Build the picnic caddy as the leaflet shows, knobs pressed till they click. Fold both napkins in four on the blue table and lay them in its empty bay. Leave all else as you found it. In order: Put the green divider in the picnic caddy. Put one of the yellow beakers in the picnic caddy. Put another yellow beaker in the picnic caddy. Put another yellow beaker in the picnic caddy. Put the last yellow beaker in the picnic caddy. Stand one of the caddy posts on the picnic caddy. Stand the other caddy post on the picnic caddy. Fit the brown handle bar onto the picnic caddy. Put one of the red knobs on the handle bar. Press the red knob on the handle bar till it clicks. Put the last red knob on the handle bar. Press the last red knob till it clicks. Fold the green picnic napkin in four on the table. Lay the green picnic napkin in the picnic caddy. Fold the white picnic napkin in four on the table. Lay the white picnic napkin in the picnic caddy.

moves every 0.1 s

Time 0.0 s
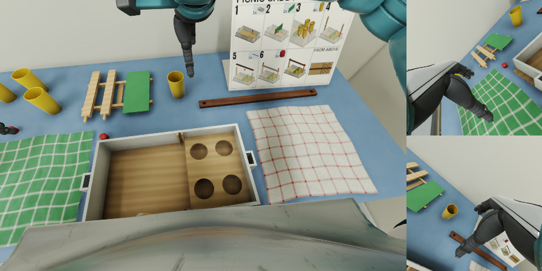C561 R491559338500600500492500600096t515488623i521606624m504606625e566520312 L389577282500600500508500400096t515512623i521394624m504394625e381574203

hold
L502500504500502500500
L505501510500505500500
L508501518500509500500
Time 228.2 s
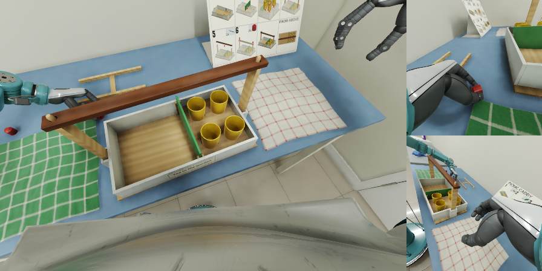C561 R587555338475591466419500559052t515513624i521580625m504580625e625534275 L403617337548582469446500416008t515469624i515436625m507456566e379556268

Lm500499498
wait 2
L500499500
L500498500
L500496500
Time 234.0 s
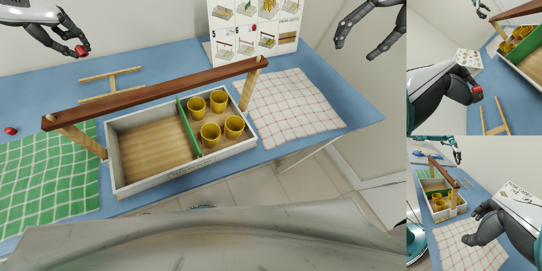C561 R587555338475591466419500559052t515513624i521580625m504580625e625534275 L421562348516596522413524458009t515469624i515436625m507455564e372536264

L517486502508506503500
L521486501509505504500
L524487500509505504500
L525489500508505503500e503494506
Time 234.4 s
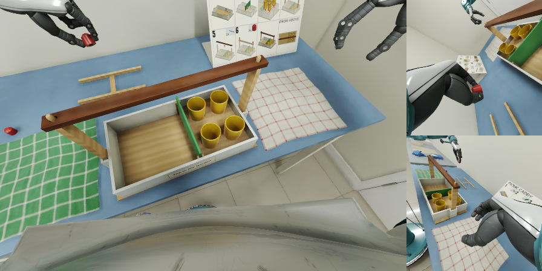C561 R587555338475591466419500559052t515513624i521580625m504580625e625534275 L430556349513594533408524468009t515469624i515436625m507455564e373535266

L527491500508505503500
L528492499509505504500
L528492499509506504500
L527491500509506503500
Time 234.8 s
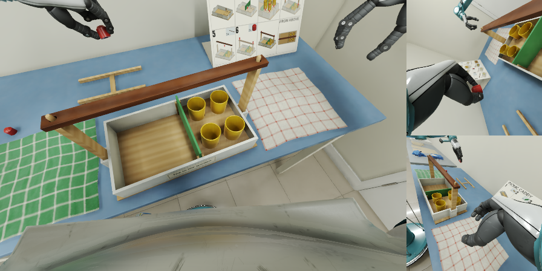C561 R587555337475591466419500559052t515513624i521580625m504580625e625534275 L441552349511589544405522479009t515469624i515436625m507455564e375533269

L528491500509505503500
L528492500508505504500
L528492499508505504500
L528492499509505503500e508492510
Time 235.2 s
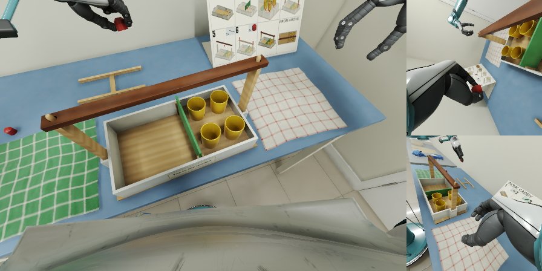C561 R587555337475591466419500559052t515513624i521580625m504580625e625534275 L453548349510584554402518489009t515469624i515436625m507455564e378532274

L527492500509505503500e509492511
L527491500509506504500
L527492500508506504500
L527492500509505503500
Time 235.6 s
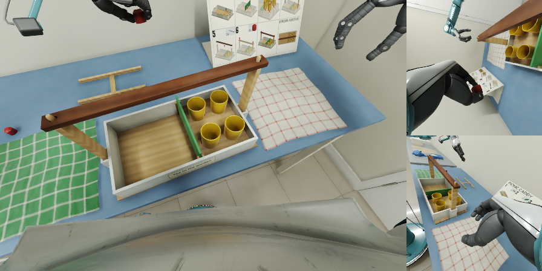C561 R587555337475591466419500559052t515513624i521580625m504580625e625534275 L465544350510576564401514499009t515469624i515436625m507455564e383529279

L527493499509505503500
L527493498509505504500
L528494497508505504500
L528495496507505503500
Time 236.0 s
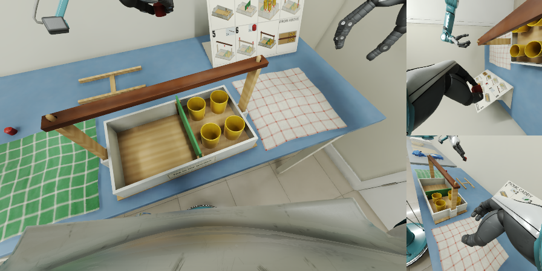C561 R587555338475591466419500559052t515513624i521580625m504580625e625534275 L477541349511568572401508508009t515469624i515436625m507455564e388527285

L528497495506504502500
L528498494505503502500e516493512
L529499492
L530501490501501500500
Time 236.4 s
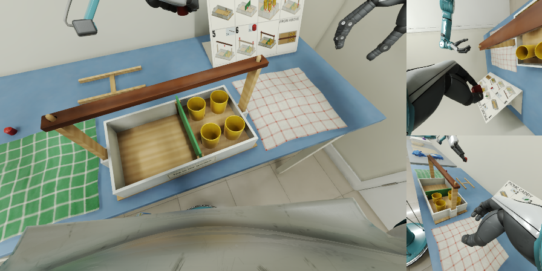C561 R587555337475591466419500559052t515513624i521580625m504580625e625534275 L490539347512563576401504513009t515469624i515436625m507455564e395525290

L529503489501501500500
L528503489501501501500
L529502489502501501500
L529503489
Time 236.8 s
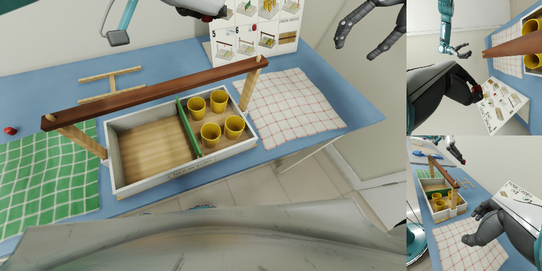C561 R587555337475591466419500559052t515513624i521580625m504580625e625534275 L503540342513562578401503514009t515469624i515436625m507455564e404524296

L529503489501501500500
L528503489501501500500
L528503488501501501500
L529503488502501501500
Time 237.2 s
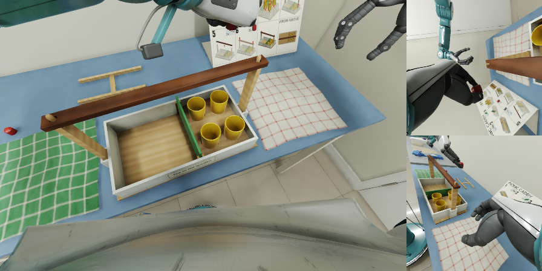C561 R587555337475591466419500559052t515513624i521580625m504580625e625534275 L515542337513561578401502515009t515469624i515436625m507455564e415524300

L529503489e526496507
L529504489501501500500
L527505489501501500500
L519512492
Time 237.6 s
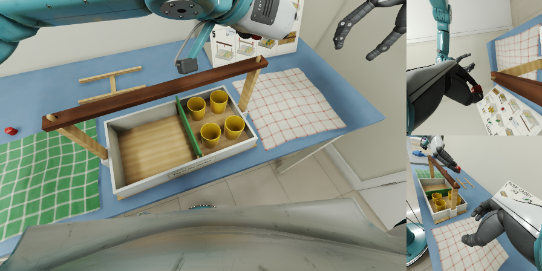C561 R587555338475591466419500559052t515513624i521580625m504580625e625534275 L527544333514559579401501516009t515469624i515436625m507455564e426523303

L511519496501500500500
L504519498
L501514499
L500507500
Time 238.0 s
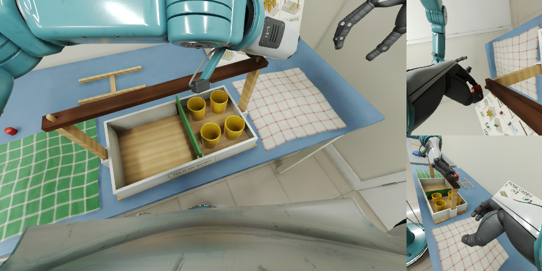C561 R587555338475591466419500559052t515513624i521580625m504580625e625534275 L530551331514559580401501516009t515469624i515436625m507455564e429528304

hold
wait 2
L500501500
L499502500
L499502500
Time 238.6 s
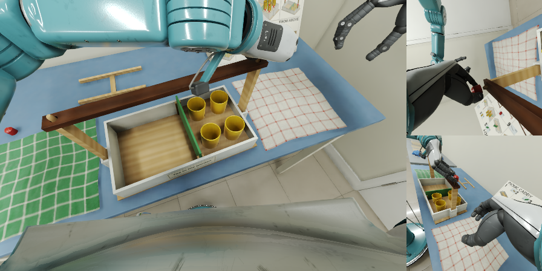C561 R587555338475591466419500559052t515513624i521580625m504580625e625534275 L530552332514559580401501516009t515469624i515436625m507455564e429529304

L500502500
L500502500
L500502500
L500502500
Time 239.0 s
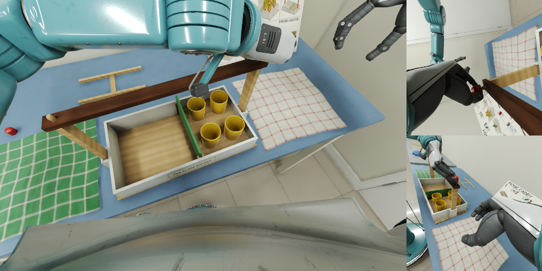C561 R587555338475591466419500559052t515513624i521580625m504580625e625534275 L530553332514559580401501516009t515469624i515436625m507455564e429529304

L500502500
L500502500
L500503500
hold
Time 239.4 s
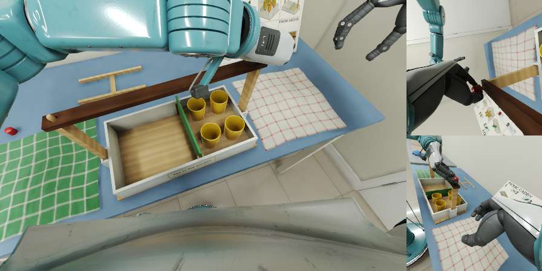C561 R587555338475591466419500559052t515513624i521580625m504580625e625534275 L530554332514559580401501516009t515469624i515436625m507455564e429530304

L500502500
L500502500
L500502500
L500502500
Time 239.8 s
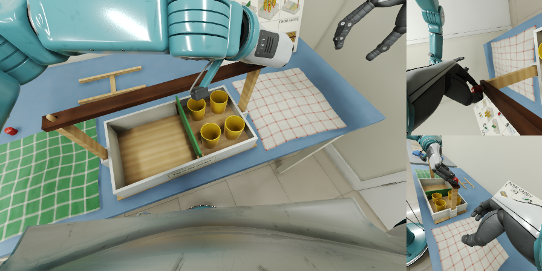C561 R587555338475591466419500559052t515513624i521580625m504580625e625534275 L530555332514559580401501516009t515469624i515436625m507455564e429531304

L500502500
L500502500
L500502500
L500502500
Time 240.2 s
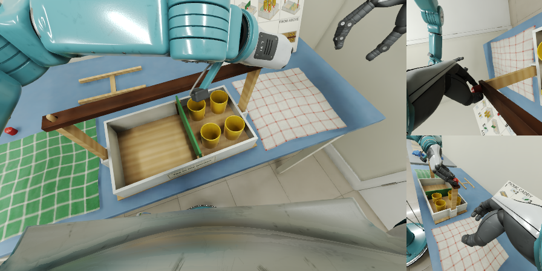C561 R587555338475591466419500559052t515513624i521580625m504580625e625534275 L530555332514559580401501516009t515469624i515436625m507455564e429531304

L500502500
L500502500
L500502500t502493499
L500502500
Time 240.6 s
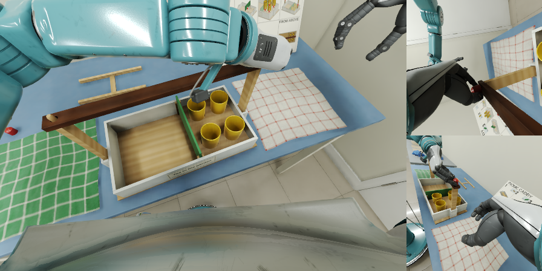C561 R587555338475591466419500559052t515513624i521580625m504580625e625534275 L530556332514559580401501516008t515469624i515436625m507455564e429532304

L500500500
hold
hold
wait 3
Lt501494498i501505499
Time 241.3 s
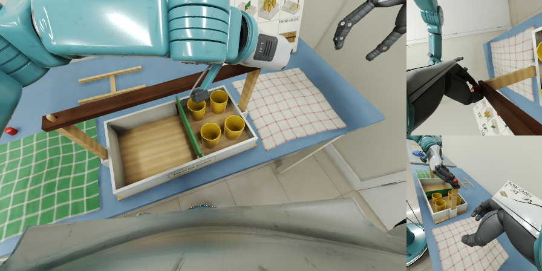C561 R587555338475591466419500559052t515513624i521580625m504580625e625534275 L530556332514559580401501516008t515469625i515436625m507455564e429532304

Rt507503501i500505500m500501500 Lt501495498
Rt532518498i501521498m500512501 Lm500500501
Rt551541485i503540490m500535501
Rt548562467i504549480m500555490
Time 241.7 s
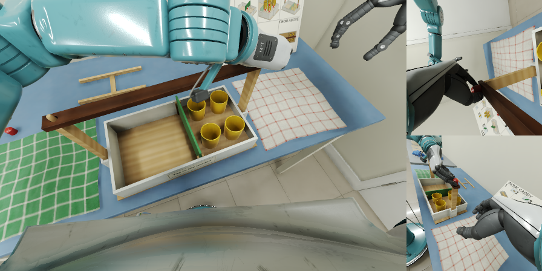C561 R587555338475591466419500559054t544528623i522600623m504593627e625534275 L530556332514559580401501516009t515469624i515436625m507455565e429532304

Rt519570455i504538479m500554481
Rt489557461
Rt486531478i501508492
Rt493508494i499501499m500506494
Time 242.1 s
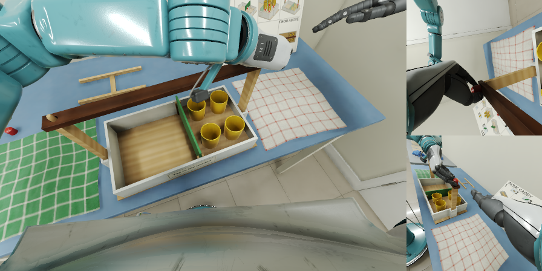C561 R587555338475591466419500559027t561600577i526638603m504646609e625534275 L530556332514559580401501516009t515469624i515436625m507455565e429532304

Rt498493506i493477517m500480512
Rt492478513i491444527m500427513
Rt480464511i492420520m502400480
Rt468455500i498430506m502422457
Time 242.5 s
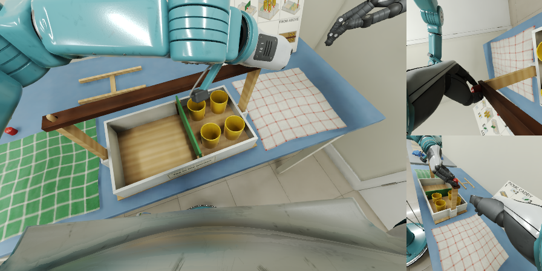C561 R587555338475591466419500559000t551583588i517590628m503579622e625534275 L530556332514559580401501516009t515469624i515436625m507455565e429532304

Rt471463492i500459497m503465457
Rt480475494i501485497m501493481
Rt492490497i500495499m500498493
Ri500498499m500499494
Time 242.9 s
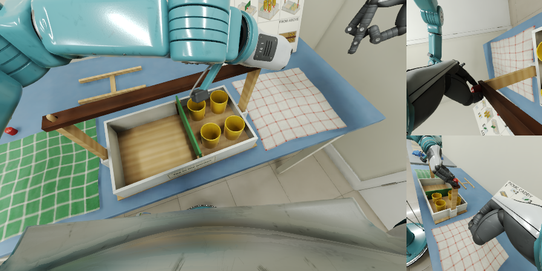C561 R587555338475591466419500559000t523546582i517550625m506544579e625534275 L530556332514559580401501516009t515469624i515436625m507455565e429532304

Rt498498499i500498499 Lt500498500i500503500
Ri500499500 Lt500501500i500499500
hold
Lt500502500i500498500
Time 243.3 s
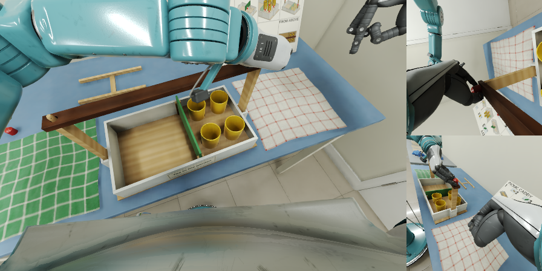C561 R587555338475591466419500559000t522544581i517548625m506543574e625534275 L530556332514559580401501516010t515470624i515434626m507455565e429532304

Lt500502500i500498500
Lt500503500i500497500
Lt500510500i500491500m500500502
Lt500512500i500490500
Lm500501507
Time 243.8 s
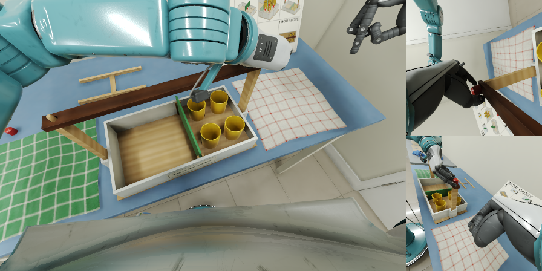C561 R587555338475591466419500559000t521544581i517548625m506543574e625534275 L530556332514559580401501516023t515478624i515426626m507455567e429532304

Lm500501507
hold
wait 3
Lm500500501
hold
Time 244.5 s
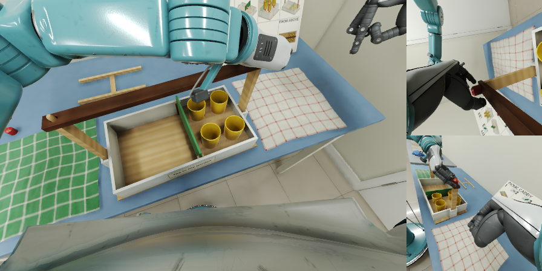C561 R587555338475591466419500559000t521544581i517548625m506543574e625534275 L530556332514559580401501516029t515484624i515423626m507456574e429532304

hold
hold
L499494498
L497486495
L492477492500499500500
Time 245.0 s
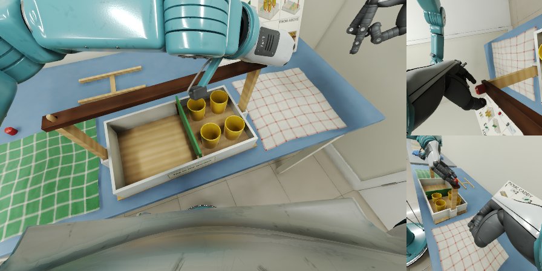C561 R587555338475591466419500559000t521544581i517548625m506543574e625534275 L529552330514559580401501516029t515484624i515423626m507456574e428530304

L486471490499498499500
R496497499501499500500 L476474494498495498500
R490494499503498501500 L466484500496491496500
R483489498505497502500 L460491505495488495500
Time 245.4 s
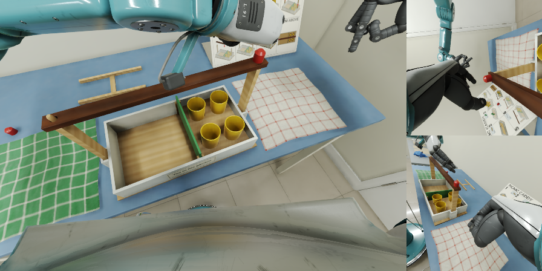C561 R584553337475591468418497557000t521544581i517548625m506543574e625534275 L517543328509562578400506506029t515484624i515423626m507456574e420525302

R477486497507495503500 L459494507495487494500
R475484497508495503500 L459494508495487494500
R474483497509495503500 L459494508495487495500e469500487
R473484497509494503500 L459495507496488495500e470500485
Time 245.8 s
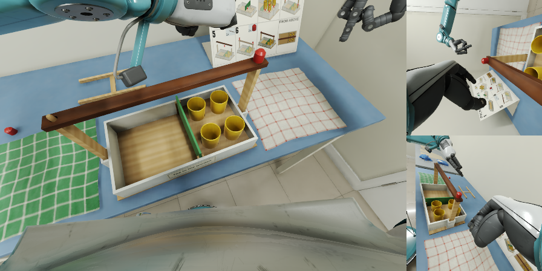C561 R573547336473594478414487549000t521544581i517548625m506543574e625534275 L499540331500567575402514487029t515484624i515423626m507456574e407526297

R472487496508494503500 L459496506496488495500e470500483
R471489497508495503500 L458499506495488495500
R471491498508495503500 L458501505495488495500
R470494498507495503500 L458502505495488495500
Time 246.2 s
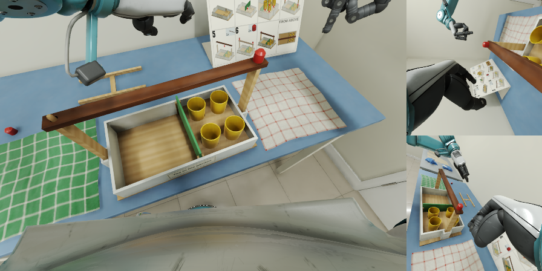C561 R560542336471595487411478540000t521544581i517548625m506543574e624534277 L480540334492572569407520469029t515484624i515423626m507456574e393528289

R469496498507496503500 L458503505496488495500
R469497498507496503500 L458504504496488495500
R469498498507495503500e494499509 L458504504495488495500
R470498498506495503500 L458503505495488495500
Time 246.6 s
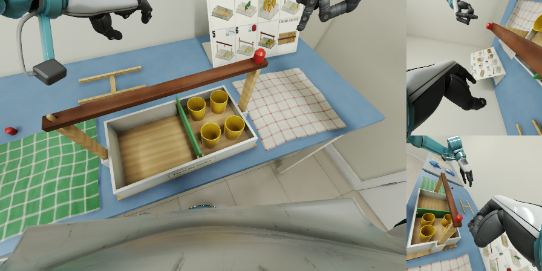C561 R546541335468595494409471531000t521544581i517548625m506543574e622534281 L462542335487577562416525451029t515484624i515423626m507456574e382531278

R470498498506496503500 L458503505496488495500
R471501497506497502500 L460504504496489495500
R474505496504498501500 L462504504496490496500
R480508496 L469502503497491497500
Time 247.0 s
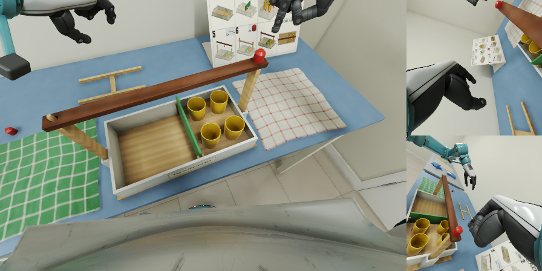C561 R534542334466594500409467525000t521544581i517548625m506543574e619535285 L445544337483582555427527437029t515484624i515423626m507456574e374532267

R486508496 L477502502497493497500
R492505497 L487501502
R497502499 L495500501
hold
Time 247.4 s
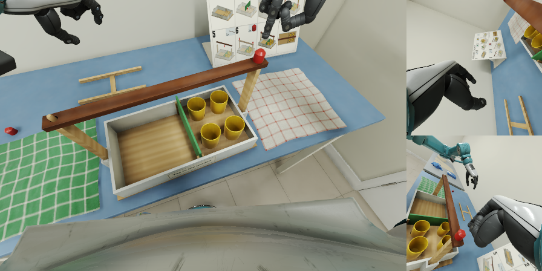C561 R531544333466594500409467525000t521544581i517548625m506543574e618536286 L440544337482583552431527433029t515484624i515423626m507456574e371533262

hold
R500501500
R500503500
R500505500
R500505500 L500500500500499500500
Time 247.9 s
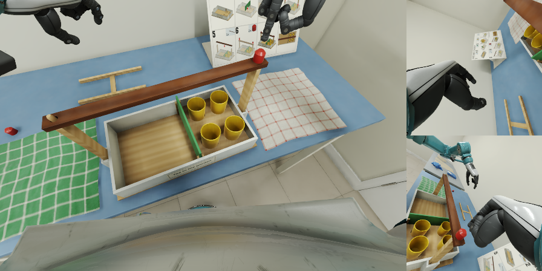C561 R531545333466594500409467525000t521544581i517548625m506543574e618537286 L440544337482583552431527433029t515484624i515423626m507456574e371533262

R501505500
R501506500
R500506500
R500506500
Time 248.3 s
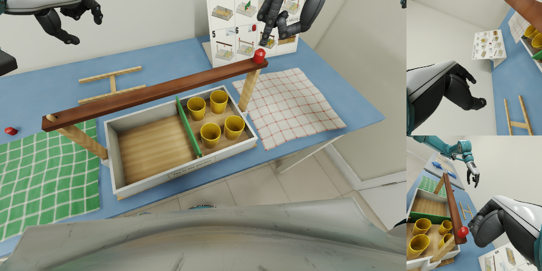C561 R531548333466594499409467525000t521544581i517548625m506543574e619538285 L440544337482583552431527433029t515484624i515423626m507456574e371533263

R500506500
R500505500
R500504500
hold
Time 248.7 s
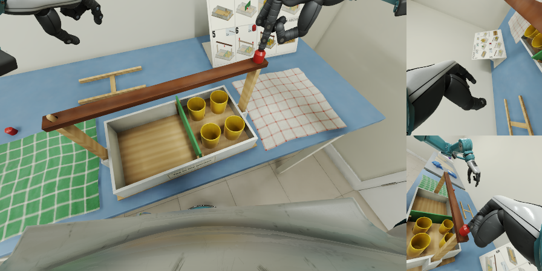C561 R531550333466594500409467525000t521544581i517548625m506543574e619538284 L440544337482583552431527433029t515484624i515423626m507456574e371533263

R500501500
R500501500
R500502500
R500502500
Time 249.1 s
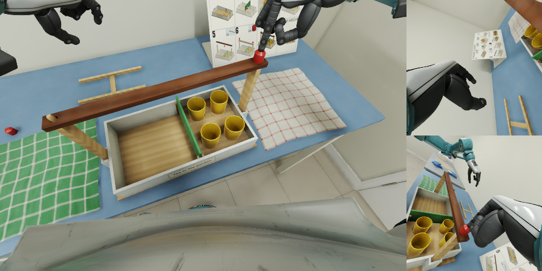C561 R531550333466594500409467525000t521544581i517548625m506543574e619539284 L440544337482583552431527433029t515484624i515423626m507456574e371533263

R499502500
hold
R500503500
R500504500
